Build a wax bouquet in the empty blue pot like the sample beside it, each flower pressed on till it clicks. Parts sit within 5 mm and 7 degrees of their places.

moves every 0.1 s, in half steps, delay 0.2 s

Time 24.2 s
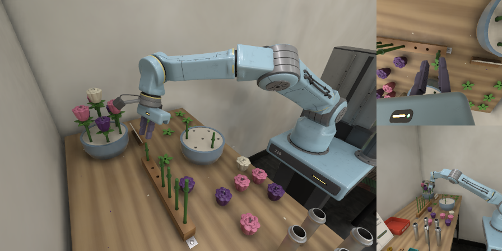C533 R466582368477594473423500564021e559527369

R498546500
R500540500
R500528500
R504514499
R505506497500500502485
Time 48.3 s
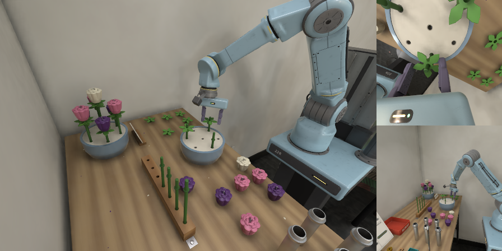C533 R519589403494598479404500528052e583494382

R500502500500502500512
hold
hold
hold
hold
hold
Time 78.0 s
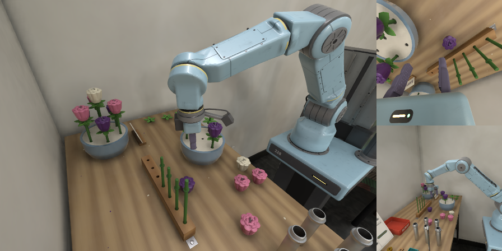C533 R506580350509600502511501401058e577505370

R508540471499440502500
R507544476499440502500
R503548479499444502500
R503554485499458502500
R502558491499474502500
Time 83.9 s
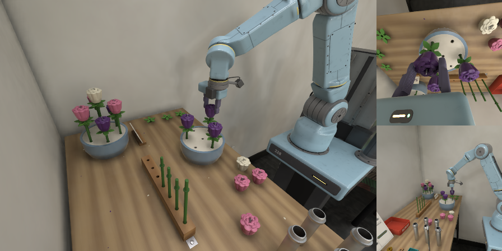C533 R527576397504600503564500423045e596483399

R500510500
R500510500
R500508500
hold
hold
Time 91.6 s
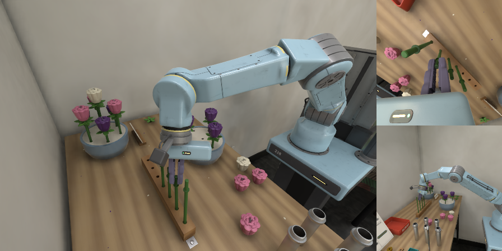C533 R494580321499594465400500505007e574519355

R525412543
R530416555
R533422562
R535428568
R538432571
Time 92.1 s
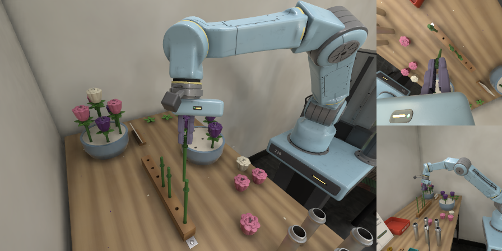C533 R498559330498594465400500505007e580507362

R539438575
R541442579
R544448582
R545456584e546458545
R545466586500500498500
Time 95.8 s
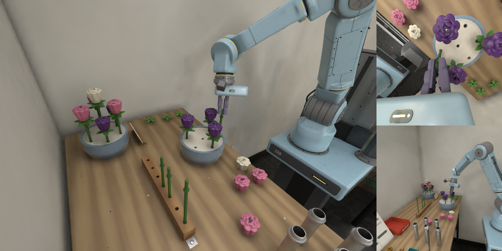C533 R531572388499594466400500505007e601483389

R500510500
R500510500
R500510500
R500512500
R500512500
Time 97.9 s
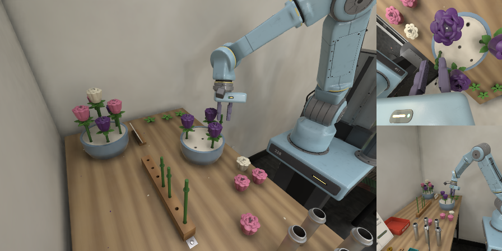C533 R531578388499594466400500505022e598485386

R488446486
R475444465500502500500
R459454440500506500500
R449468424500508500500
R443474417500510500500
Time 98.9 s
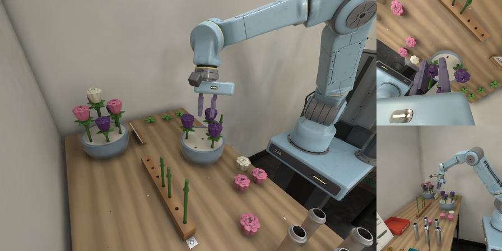C533 R509560360495594466401500516022e593491376

R442510419500510500500
R441518417500510502500
R445524423499510502500
R455534439
R467540458498502500500
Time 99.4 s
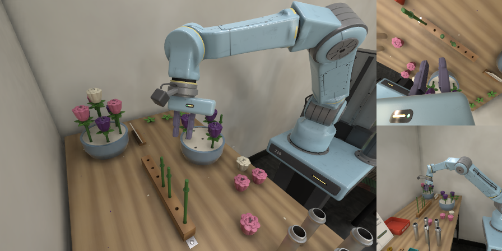C533 R495562340491594467403500525022e581505364

R483536479
R495526495
R500512502
Re504504491
hold
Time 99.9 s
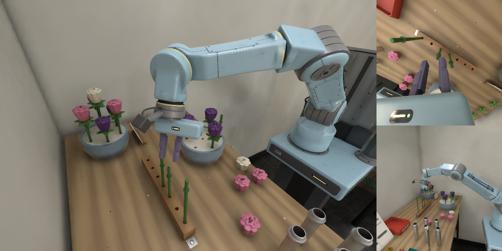C533 R488572331490594466404500528022e574516359

hold
hold
R499514502500502500500
R497528503
R497542503
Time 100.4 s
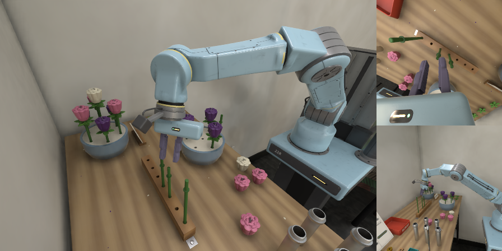C533 R488572331490594466404500528022e574516358

R499548502
R500542502
R500528500
R502516500
R506508499502500500484
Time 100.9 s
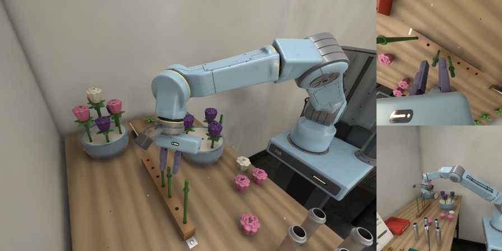C533 R487583331490594466404500529022e573519356

R506502499
R504500499
hold
hold
hold
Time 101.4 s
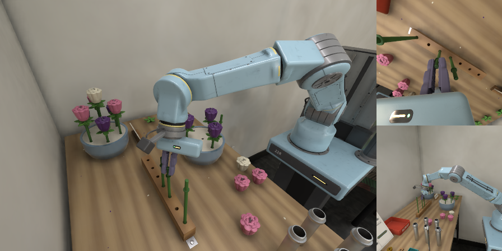C533 R488584331490594467404500529007e574519355

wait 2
R500488500
R500472500
R501444504
R502424510
R507414527499506502500
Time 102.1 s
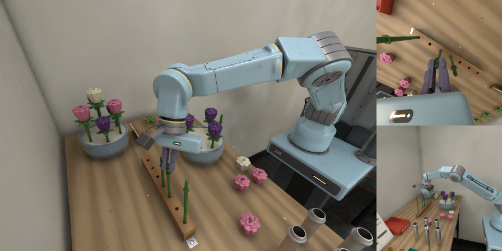C533 R488580331490594467404500529007e574518356

R511414545498510500500
R516416558500512500500
R518422566502516500500
R519428570500518500500
R520432573500518500497
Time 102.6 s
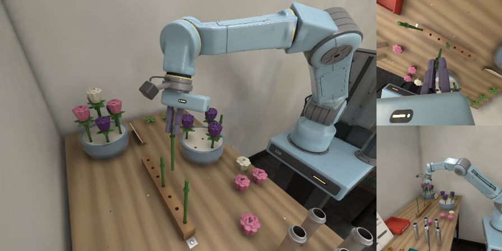C533 R491557342487594468407499536007e579508363

R520436582500518500500
R521442581500520500500
R522448585500520500500
R523454587500520500500
R525466595500520500500
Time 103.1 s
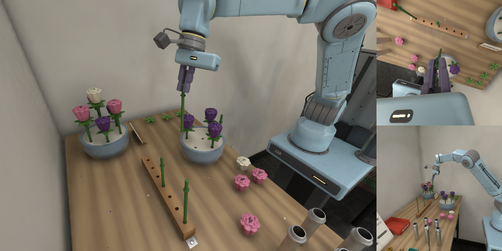C533 R497540362481593470415499552007e588495372

R525478597500520498500
R525500597500520498500
R524522591500520500500e519486518
R519550578502518500500e512494507
R514572560502516500500e502498501
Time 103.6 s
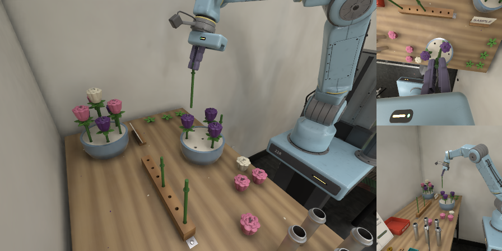C533 R504535388476593474426500567007e596487382

R508588543500516500500e492504494
R507590527500514500500e484512485
R504584516
R502570508500504500500
R500548502500502500500
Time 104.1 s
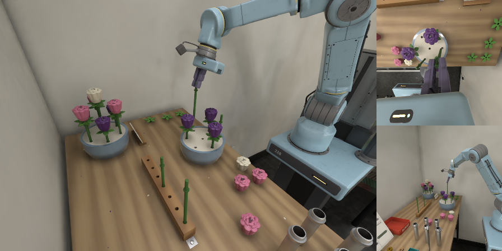C533 R507556401473594478436500577007e595487382

R500530500
R500512500
hold
hold
R500500500
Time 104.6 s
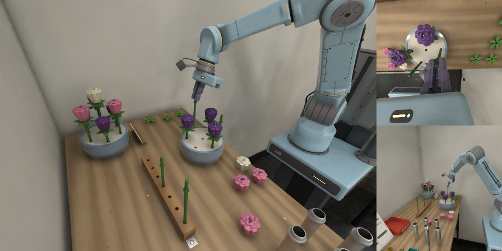C533 R508565402472594478437500577007e592490380

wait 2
R500502500502500500500
R502506500503500497500
R501510498
R500512500
R500512500
R500512500
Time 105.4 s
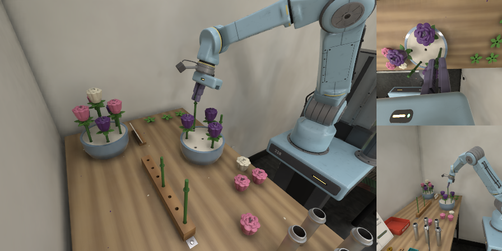C533 R508567401474594479437499577007e592491379

R500512500
R500510500
R500510500
R500510500
R500512500
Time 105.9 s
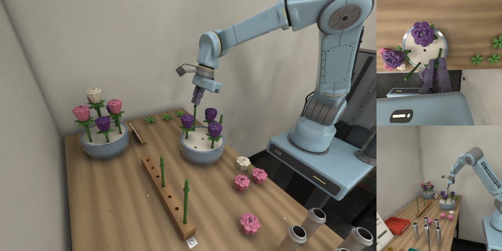C533 R508570402474594479437499578007e590491378

R500510500
R500510500
R500510500
R500512500
R500512500
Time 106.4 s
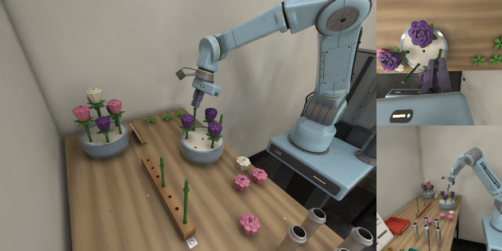C533 R508572402474594479437499577007e589492378

R500512500
R500510500
R500510500
R500510500
R500512500
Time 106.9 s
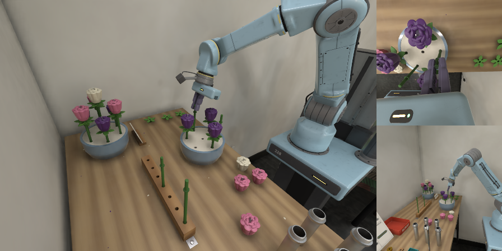C533 R508576401474594479437499577007e588493378

R500512500
R500508500
hold
hold
R500502500500500500514
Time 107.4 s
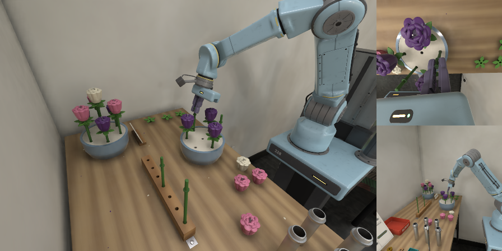C533 R508578401474594479437499577007e587494377

hold
hold
hold
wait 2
R497488505
R493472506
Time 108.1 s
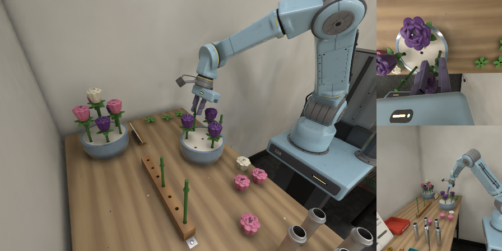C533 R508578401474594479437499577021e587494377

R491454498
R491444480
R482446449501496498500
R471456423503492497500
R463470406503492497500
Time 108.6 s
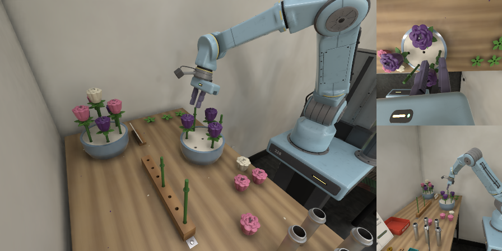C533 R506569400474594479437499577021e589492378

R462480400503490497500
R461488396503490497500
R462494394501490498500
R463500398501490498500
R462506400503488497500
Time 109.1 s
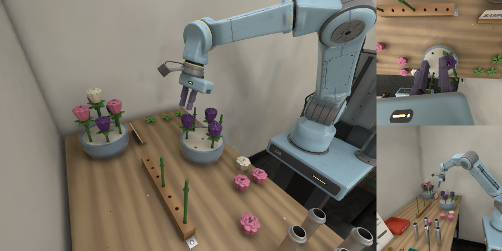C533 R497562379478595480431499573021e587498369

R461516398503490497500
R463524404501492498500
R469534421501494498500
R478542442502496500500
R489536470
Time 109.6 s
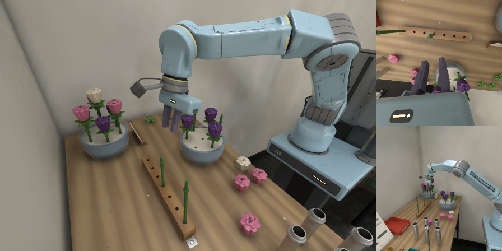C533 R486564349483597481425499566021e577512360

R496526491
R498514500
R500506500
hold
hold
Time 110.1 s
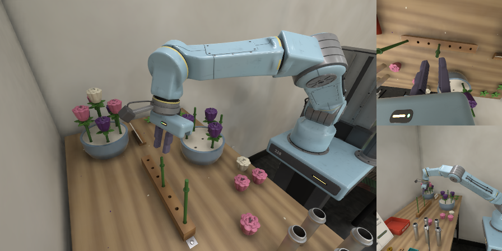C533 R482572341483597482424499564021e573519356

hold
R499512502
R497526505498498500500
R497540503
R499546502e495518487
R500540498
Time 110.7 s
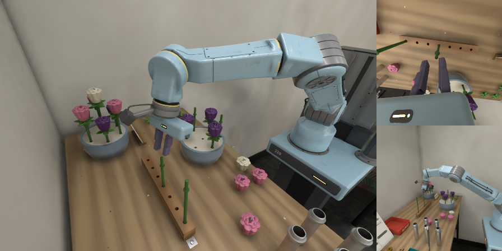C533 R482575341483597481423499564021e573520356

R500528500
R502514500
R505506497500500500485
R505502495
R503500497
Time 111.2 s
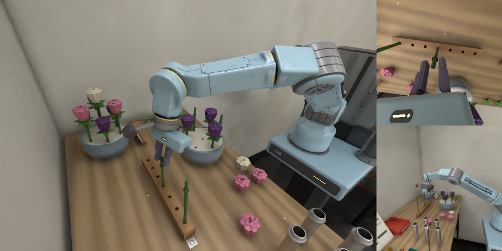C533 R482584342483597481423500564021e572523354

hold
hold
hold
R498500500500500500497
hold
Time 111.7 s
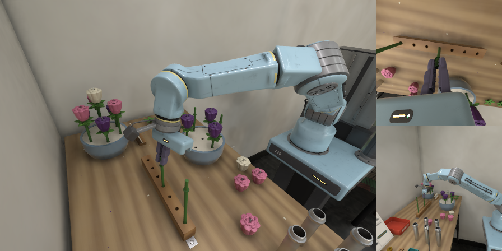C533 R483584341483597480423500564007e573523353

hold
R500488500
R500474500
R501450504
R504436509
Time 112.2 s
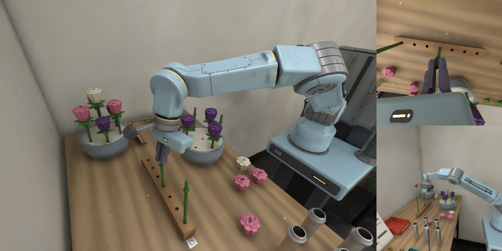C533 R483582341484597480423500564007e573522354

R519430526
R532432546
R544442562
R548456573
R554468578
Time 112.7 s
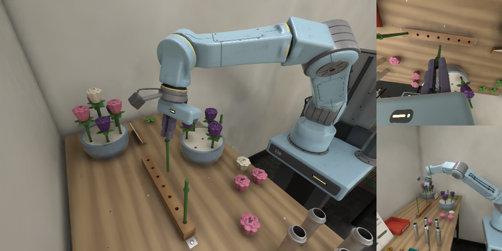C533 R488565348483597480423500564007e578513358

R556478579
R554490580
R551502576
R541516560
R526528539
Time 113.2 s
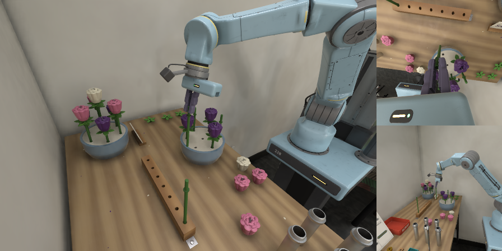C533 R502559368483597480423499563007e590497367

R513530520
R504522507e494506491
R500512502
R500504498500498500500
hold
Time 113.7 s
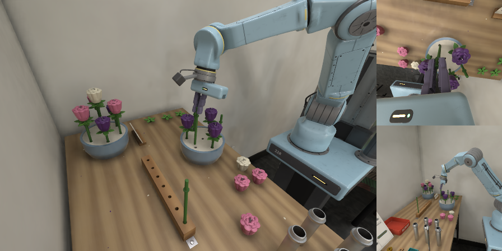C533 R508565376484597481423500563007e594493370

hold
hold
R500502500
R502506500
R504510499
R504512499
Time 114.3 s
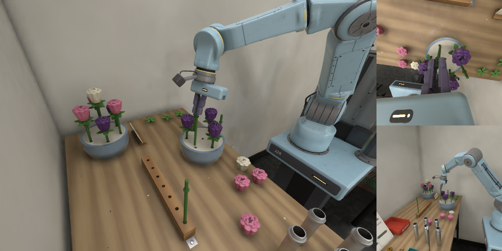C533 R508566376484597480422500563007e594494369

R502512500
R500510500
R500510500
R500510500
R500510500
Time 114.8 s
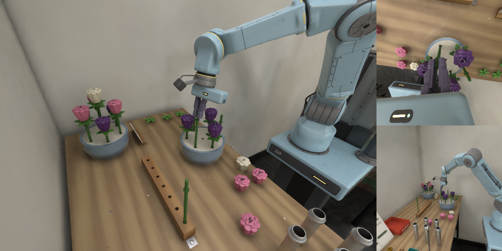C533 R508569376484597480422500563007e593494369

R500510500
R500512500
R500512500
R500510500
R500510500
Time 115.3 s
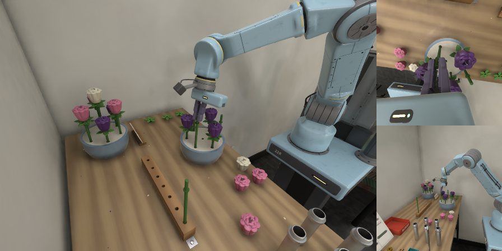C533 R508572376484597480422500563007e593495368

R498510500
R498510500
R500510500
R500510500
R500510500
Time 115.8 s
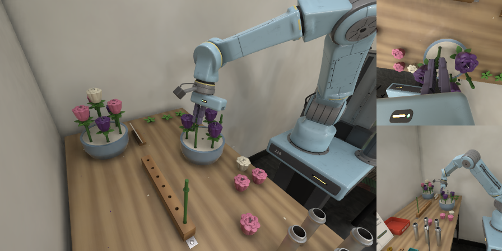C533 R508574376484597480422500563007e592496367

R500512500
R500512500
R500510500
R500508500
hold
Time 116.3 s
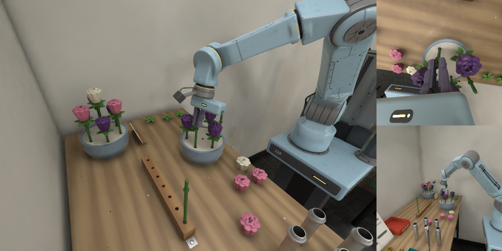C533 R508577376484597480422500563007e591497367

hold
R500502500500500500515
hold
hold
hold
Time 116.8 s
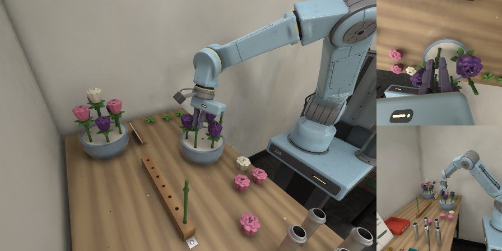C533 R508578376484597480422500563014e590497367

hold
hold
R497488503
R492474508
R493458512
R495448522
